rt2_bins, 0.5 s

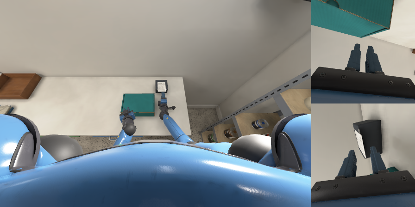R 588 -66 90, 96 0 -26, -26 0 -96, 34. L 411 220 176, 80 30 -53, -35 94 0, 17. Base. Head 0 63. Camera 93 0 897, 46 0 -89, 0 -100 0

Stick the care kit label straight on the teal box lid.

0 147 132 121 128 113 128 182 128 128 128 128 128 128 208 128 128 128 128 128
